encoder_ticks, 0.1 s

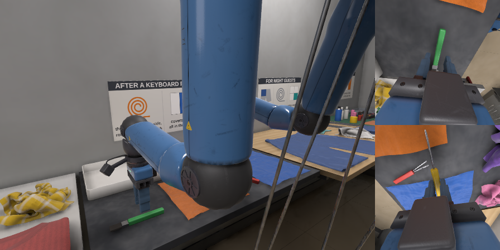R joints -2 10 96 0 -102 -88, 511 -204 109, 7 0 -100, 100 -1 7, 16. L joints 4 -6 105 0 -99 -95, 398 236 55, 0 0 -100, -100 2 0, 36. Torso joints 767. Base. Camera -127 381 388, 84 -50 -20, -51 -86 -4
2030,2164,3136,2048,887,1046,16,2089,1980,3240,2049,923,970,36,767,0,0,2048

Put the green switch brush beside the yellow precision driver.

2029,2121,3170,2049,874,1047,13,2089,1979,3208,2048,957,971,36,767,0,0,2048
